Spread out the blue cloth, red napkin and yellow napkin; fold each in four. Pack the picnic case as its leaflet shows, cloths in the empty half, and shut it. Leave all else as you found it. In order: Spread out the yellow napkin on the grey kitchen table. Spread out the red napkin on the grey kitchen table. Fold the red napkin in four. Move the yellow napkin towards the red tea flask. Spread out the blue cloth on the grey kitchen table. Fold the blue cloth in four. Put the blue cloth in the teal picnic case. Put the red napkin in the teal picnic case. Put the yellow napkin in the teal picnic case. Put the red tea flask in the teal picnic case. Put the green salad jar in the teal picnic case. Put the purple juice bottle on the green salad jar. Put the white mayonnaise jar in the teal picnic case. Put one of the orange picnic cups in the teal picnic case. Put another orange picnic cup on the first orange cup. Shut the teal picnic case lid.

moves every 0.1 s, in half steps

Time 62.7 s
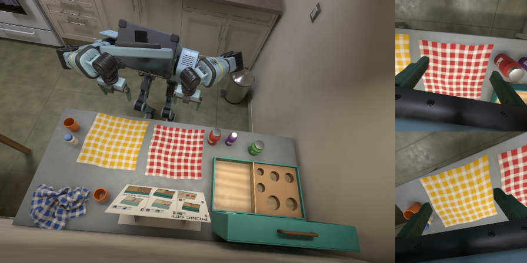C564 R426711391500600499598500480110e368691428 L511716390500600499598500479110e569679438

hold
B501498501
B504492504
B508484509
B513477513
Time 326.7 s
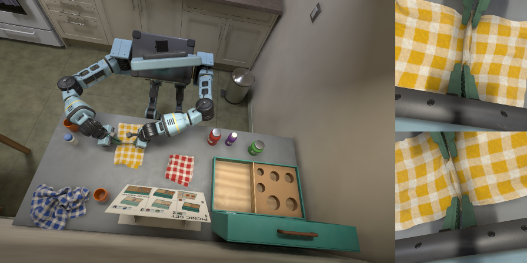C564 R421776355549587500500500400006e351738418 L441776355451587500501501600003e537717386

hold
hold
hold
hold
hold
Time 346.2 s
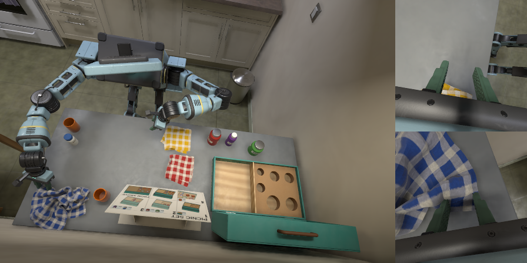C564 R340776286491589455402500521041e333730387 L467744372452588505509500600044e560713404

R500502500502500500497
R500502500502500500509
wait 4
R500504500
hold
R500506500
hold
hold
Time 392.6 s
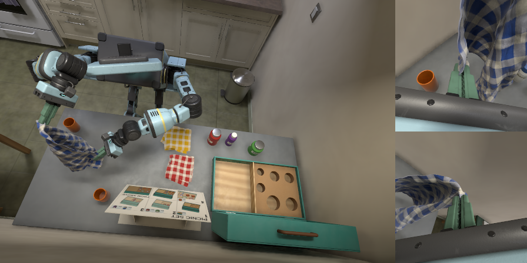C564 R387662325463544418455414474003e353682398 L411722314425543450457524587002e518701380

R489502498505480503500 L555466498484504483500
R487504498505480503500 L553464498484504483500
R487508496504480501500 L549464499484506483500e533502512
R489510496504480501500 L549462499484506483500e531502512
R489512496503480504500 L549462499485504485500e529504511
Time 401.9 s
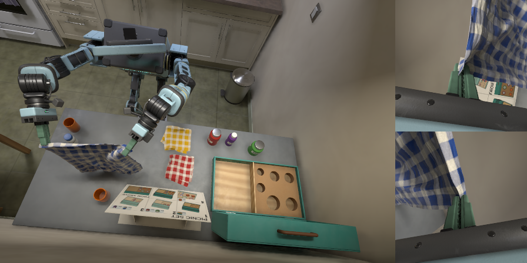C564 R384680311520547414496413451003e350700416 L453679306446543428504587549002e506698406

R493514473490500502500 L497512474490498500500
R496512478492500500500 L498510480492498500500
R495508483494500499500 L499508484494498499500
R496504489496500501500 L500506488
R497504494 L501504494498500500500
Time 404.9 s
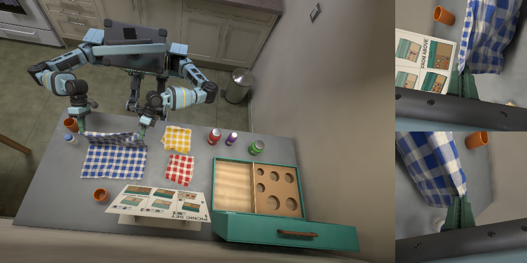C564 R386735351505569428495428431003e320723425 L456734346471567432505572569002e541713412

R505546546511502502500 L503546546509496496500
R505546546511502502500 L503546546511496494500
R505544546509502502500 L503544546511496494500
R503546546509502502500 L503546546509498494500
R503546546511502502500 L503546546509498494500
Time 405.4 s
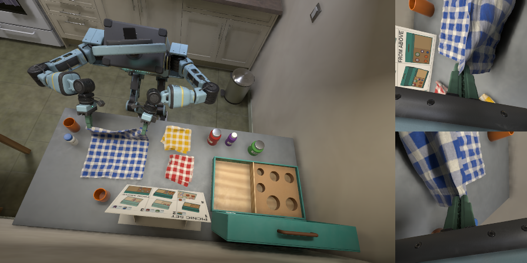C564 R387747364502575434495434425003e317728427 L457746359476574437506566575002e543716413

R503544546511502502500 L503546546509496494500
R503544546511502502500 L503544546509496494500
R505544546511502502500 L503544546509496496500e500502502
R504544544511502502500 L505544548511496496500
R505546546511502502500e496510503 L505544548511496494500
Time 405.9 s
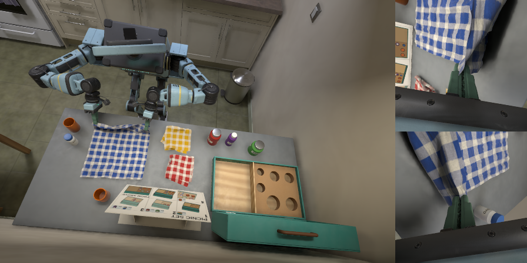C564 R388759376500581441495441419003e316732428 L458758371482580443506559580002e544718413

R503546546509502502500e498510502 L503544546509496494500
R502542544509502502500e498512502 L502542544509498494500
R502540540511502502500 L502540542509498496500
R503534536508502500500 L503534536507498497500
R502532532506502501500 L502532532507498497500
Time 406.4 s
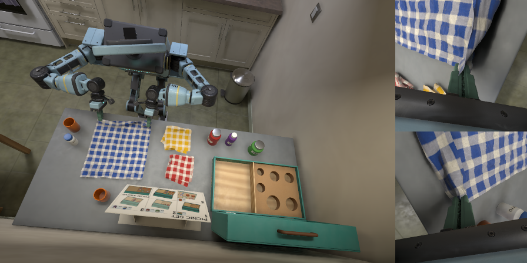C564 R389770387497585447494447415003e315735428 L458769382487585448506553585002e543721412

R503524524506502501500 L501524524506498497500
R501518518 L501518518506498497500
R502512512502500502500 L501512514
R501508508502500502500 L500508510
hold
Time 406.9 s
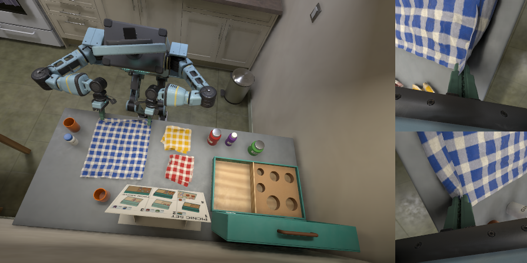C564 R389773391496587450494450414003e316737428 L458772386489586451506550586002e542722411

hold
hold
R500502510504500499500 L501504508504498497500
R502506520508500499500 L501506518507498497500
R501508524510500498500 L501508524509498494500
R500508522508500500512 L502508522509498494513
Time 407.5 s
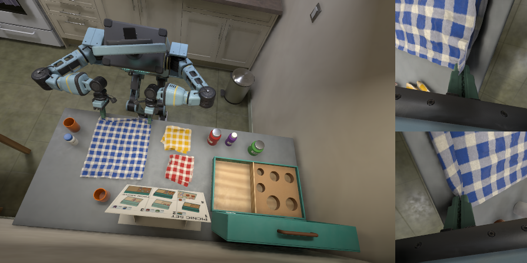C564 R390775395497589455493455411003e316738428 L459774390492589455507546589003e540722410

R500506512 L501504514507496493500
R501502506502500500515 L501502506503496493515
R501500506506500499500 L499500504503498495500
R502498510510500498505 L500498510508500499505
R503496514512500500500 L501496516514500499500
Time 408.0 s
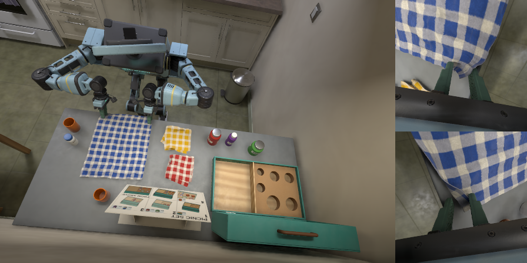C564 R390775398497592460493460409028e316738428 L459774393497592460507540591029e538721408

R502494520516500499504 L502494520516500499504
R503488526518500499500 L503488526518500499500
R501482528518500499508e502480498 L503482528518500499508
R502468522520500498500e502462498 L502468520518500499500e499476504
R502452510520500498506e502450498 L500454510520500498506
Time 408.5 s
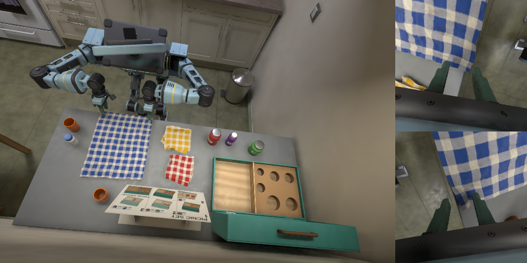C564 R390769404498597476493476403045e316733427 L459768398498597476507524597046e538718409

R501444494518500499500e507456495 L499444494520500498500
R497444476518500499504e507456497 L499444476518500499504
R495448454518500499500e515456493 L497448454516500499500
R494452438516500499500e517454493 L494454438514500499500
R495464432514500499500e526468485 L495464430514500497500
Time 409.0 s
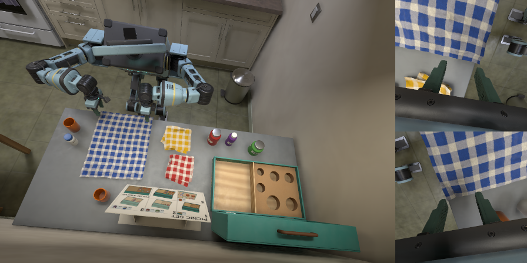C564 R389755393499600492493492401050e320721426 L459754388499600492507509599050e535713409

R495474432512500498500e526470485 L497474429512500498500
R496486446512500500500e524474487 L497486443512500500500e482502491
R496488460508500500503e520482490 L496490460508498500500
R498496480e511494494 L498498480504498499500
hold
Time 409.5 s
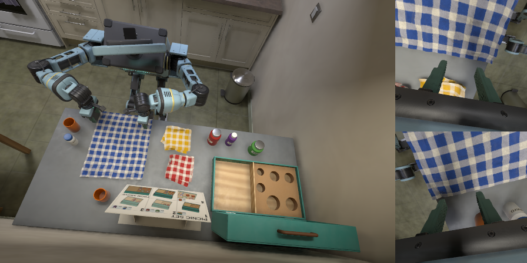C564 R389752382500600500493500400053e325715422 L458751377500600500507500600050e528712406

hold
hold
hold
hold
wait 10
B504502496
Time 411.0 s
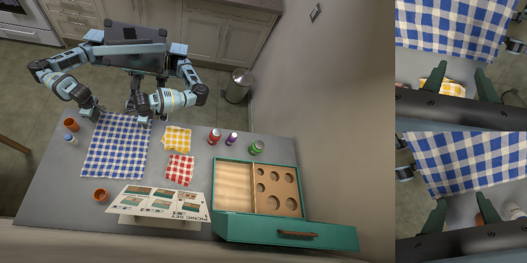C564 R389752382500600500493500400053e325715423 L458751377500600500507500600050e528712406

B515507486
B530512472
B540516463
B541517463
B532514471
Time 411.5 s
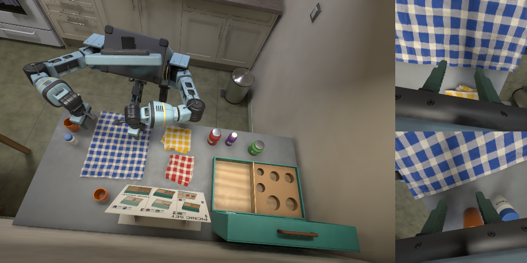C564 R381753370500600500482500402053e322715418 L449752358500600500518500598050e522712382

R501498504 B517507484
hold
hold
hold
hold
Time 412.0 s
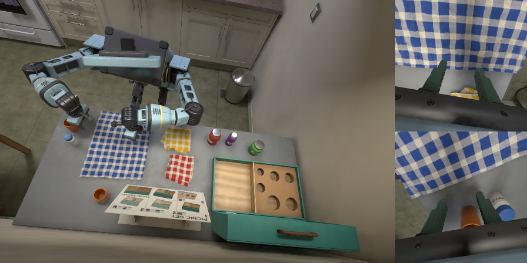C564 R379752369500600500480500402053e321715417 L447751356500600500519500598050e520712375

hold
hold
R505508493500498498500 L502508500500498500500
R511518484500494498500 L505518495500496502503
R518528474500492498500 L511528492501492504500
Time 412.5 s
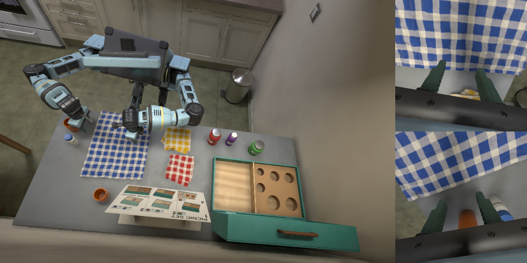C564 R381755367501600500483500401053e322716416 L448754355499600500517500598053e521714375

R522532467499492496500 L513532491501490504500
R524534465499490494500 L513534491501490504500
R522536465499490494503 L513536491501490504500
R522536465499490496500 L513536491501490504500
R522536467499490496500 L512534490501490504500
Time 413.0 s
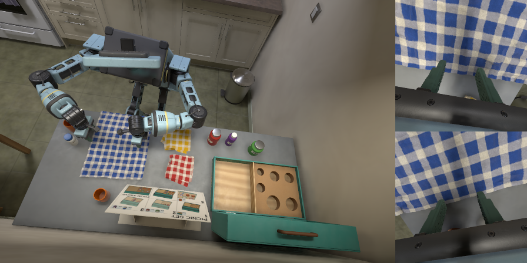C564 R387764358505600500492500400056e328722410 L451763352495600500508500600053e526719375

R519528474499492496500 L509528492501492504500
R512522479499494496500 L507520495501494504500
R506510489500496498500 L504510497
L502504500
R500500500
hold
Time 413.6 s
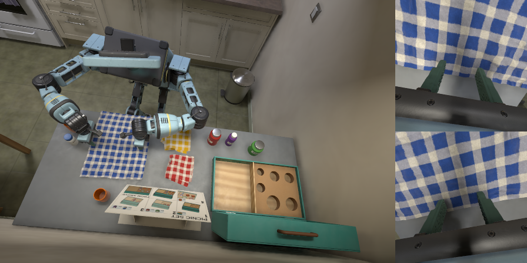C564 R389768354507600500496500400056e331724408 L453767351493600500504500600053e529722376

R500502500
R500512500 L500510500
R500524502500502500500 L500522498
R500532502 L500534498
R498534500 L500536498500502500500
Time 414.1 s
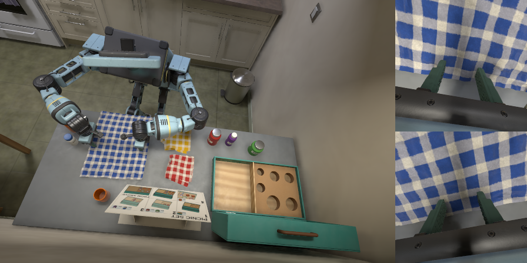C564 R389773354507600500495500400056e331727408 L452772351493600501504500600053e529724376

R498532500 L502534498
R500528502500502500500 L502528498
R500516502 L500516500
hold
R498502500500500500497
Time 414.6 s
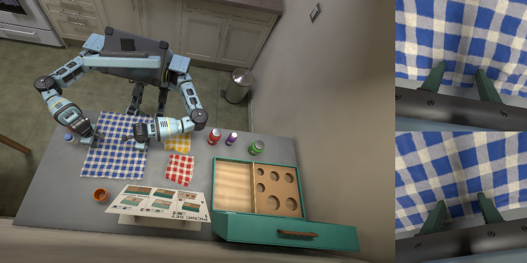C564 R389778354507600499494500400055e330730408 L453777351493600500505500600053e529727376

hold
R500502500
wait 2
R500504500 L500504500
R500506500500500500503 L500506498
hold
L500506500
hold
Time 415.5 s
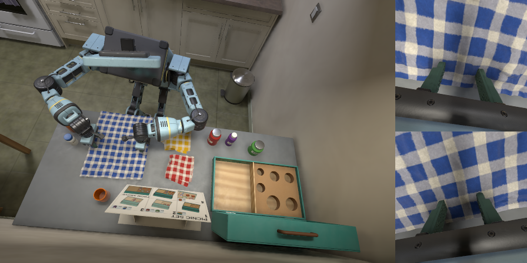C564 R389778354507600499494499400053e330730408 L453777351493600500505500600053e529727376

R500506500502500500503
R500506500502500500503
R500506500500500500497
hold
hold
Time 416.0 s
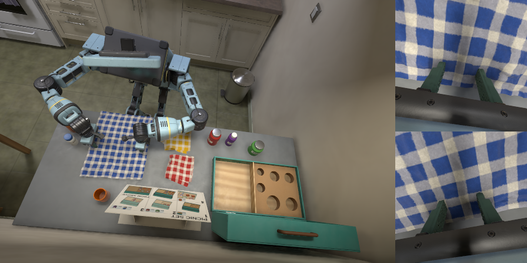C564 R389778354507600499494499400053e330730408 L453777351493600500505500600053e529727376

R500506498502500500496 L500506500500500500496
hold
R500506500
L500506500502502500497
Le500496500
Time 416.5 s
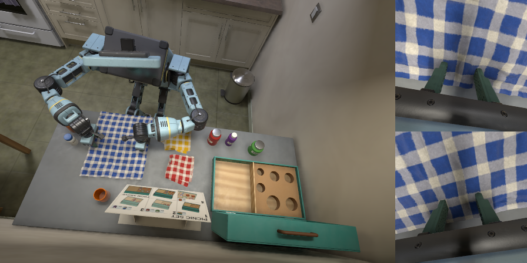C564 R389778354507600499494500400048e330730408 L453777351493600500506500600047e529727376

hold
hold
hold
R500506500500500500494 L500506500500500500496
hold
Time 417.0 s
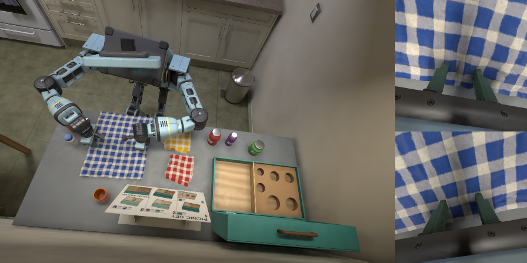C564 R389778354507600499494499400043e330730408 L453777351493600500506501600043e529726376

hold
hold
R500506500502500500494 L500506500502500500494
hold
hold
hold
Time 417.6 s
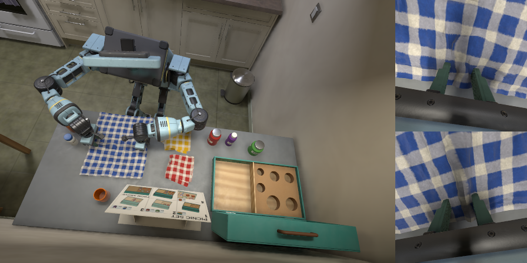C564 R389778354507600499494500400037e330730408 L452777351493600500506500600037e529726376

R500506500500500500494 L502506498500500500494
hold
L500506500
hold
R500506500502500500494 L500506500500500500494
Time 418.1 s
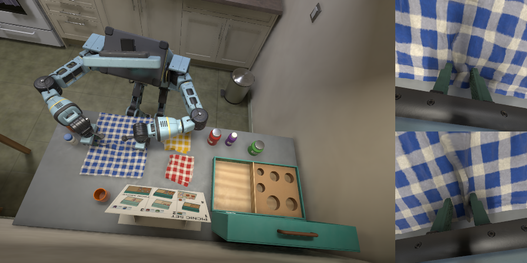C564 R389778354507600499494499400031e330730408 L452777351493600500506500600031e529726376

hold
hold
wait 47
R500506500500500500494 L502506500502500500494
hold
hold
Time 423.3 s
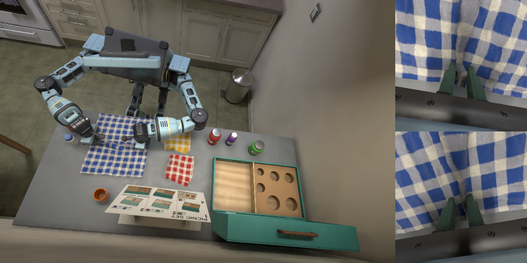C564 R389778354507600499494499400019e330730408 L453777351493600500506500600019e530727376

R500506500502500500497 L500506500
hold
hold
R500506500500500500496 L500506500500500500494
hold
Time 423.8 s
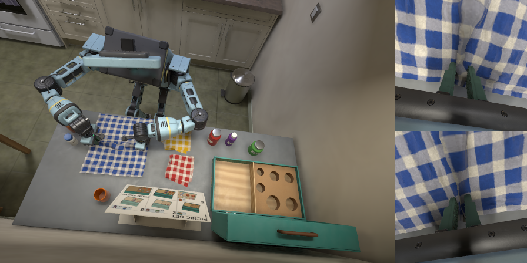C564 R389778354507600499494499400013e330730408 L453777351493600500506500600014e530727376

hold
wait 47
R500506500502500500493 L500506500500500500493
R500506500502500500493 L500506500500500500493
R500506500500500500494 L502506500500500500493
R500506500500500500495
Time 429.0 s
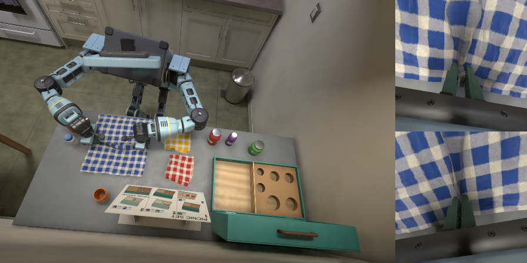C564 R389778354507600499494499400004e330730408 L453777351492600500506501600013e530727376

hold
L500506500502500498495
hold
hold
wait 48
R500502498 L500502498
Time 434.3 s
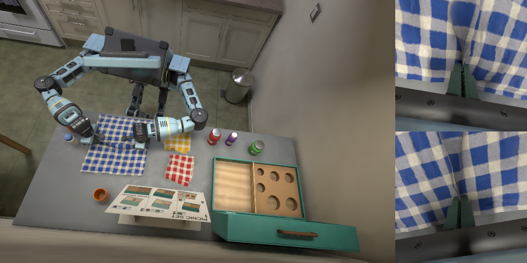C564 R389778354507600499494500400003e330730408 L453777351493600500506500600003e529726376

R500496498 L500496498
R500486500500500502500e500484502 L502486498
R500474500 L502474500500500498500
R500462500500500502500 L500464500
R498454500501500504500 L500456500499500496500
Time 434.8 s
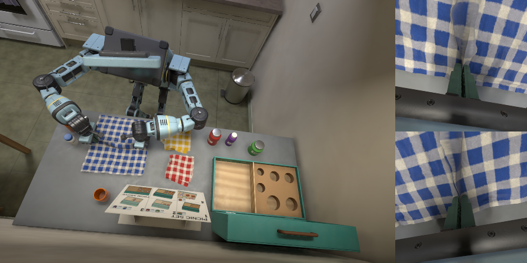C564 R389772354506600500494500400003e331726408 L453771351494600500505500600003e529724376

R498444500 L500444500499500496500
R500436500501500504500 L500438500499500496500
R500434500501500506500 L502434500501500494500
R500432500499500506500 L502432498501500494500
R500432500 L500432498499500496500
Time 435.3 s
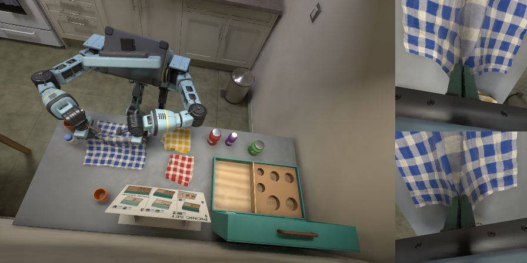C564 R389754354501600499494500400003e334718407 L453753351499600500505500600003e525716376

R500432500500500502500e515450505 L500432500e487462505
R500432500e516440509 L500432500500500498500e487460507
R500430500500500502500e518448507 L500430500e483462507
R500432500 L500432498e485466507
R498434498 L500434498
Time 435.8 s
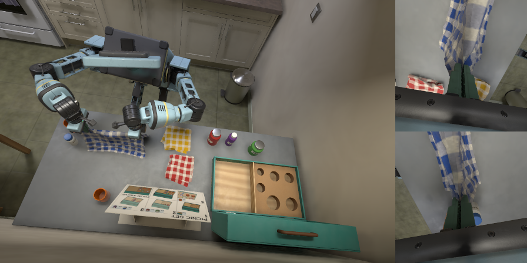C564 R389736354500600500494500400003e338705409 L453735351500600500505500600003e522706377

R498440500 L497440494
R496450501498502500500 L493450487498502500500
R492464501492510501500 L489464476494510501500
R490476500488520502500 L485476464488520500500
R486486501486524503500 L482486457484524501500
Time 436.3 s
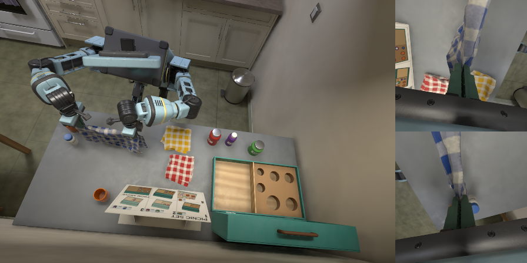C564 R387725355498600494485494401003e340699411 L450724345499600494515506599003e516700378

R486492501484524503500 L477494452484524503500
R486496503484522503500 L474498450484522503500
R488500500484522503500 L475498452485522505500
R490500500487524505500 L475500452485524505500
R490500500487524507500 L475500452485524505500
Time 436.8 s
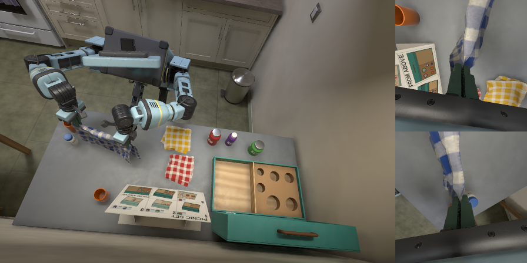C564 R383725355492598481464480409003e335697414 L444724332493598482536520591003e510701377

R492500501487522507500 L471500453485522507500
R492500500485522507500 L469500453485522507500
R492498500485524507500 L469500453485522507500
R494500499487524507500 L469500453487524507500
R496500499487522509500 L469500455487524509500
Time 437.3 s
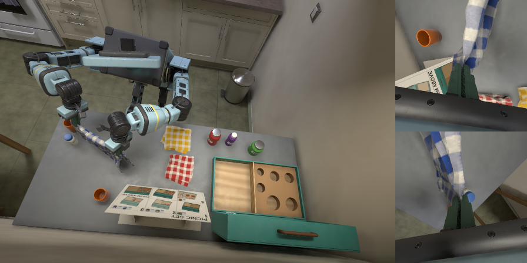C564 R382725355481594472448466422003e334695416 L435723319481594472552533578003e504703376

R497500496487522509500e509484504 L467502455487522509500
R497498496488522510500 L467502455488522510500
R497498496490522510500 L466500460488522510500
R499500496491520508500 L471498465490518510500
R500500498491518508500 L474500468491516508500
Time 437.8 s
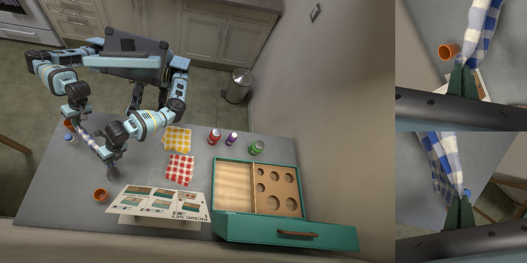C564 R381725354468589468437454437003e337692416 L427724309468589468562546564003e497706375

R498500498493514507500 L479500474493514505500
R500500498495510505500 L482500481495510505500
R500500498496506503500 L490500488496506503500
R500500500498504502500 L493500493496504503500
hold
